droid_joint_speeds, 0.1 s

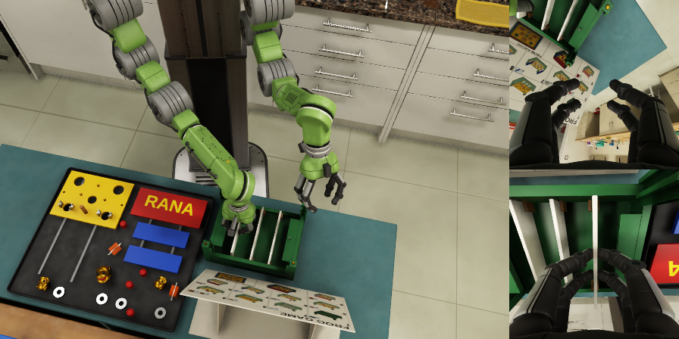R joints -37 14 49 27 144 109 -74, 493 105 71, 1 -2 -100, -24 -97 1, 0, tips 19 -6 146, 18 10 146, -18 9 145, -18 -6 146. L joints 16 -26 88 66 135 128 52, 528 322 301, 42 11 -90, -37 93 -6, 43, tips 18 30 146, 18 -29 146, -18 -30 146, -18 29 146. Torso joints 764. Base. Camera 1058 139 1363, -51 1 -86, 3 100 0

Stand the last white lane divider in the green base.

[0.00, -0.01, -0.04, 0.01, 0.03, -0.06, 0.03, 1.00, 0.000, 0.000, 0.000, 0.000, 0.000, 0.000, 0.000, -0.011, -0.007, 0.000, 0.000, 0.000, 0.00, -0.01, 0.01, 0.01, 0.00, 0.00, 0.00, 0.66, 0.000, 0.000, 0.000, 0.000, 0.000, 0.000, 0.000, 0.000, 0.000, 0.000, 0.000, 0.000, 0.000, 0.000, 0.000, 0.00]
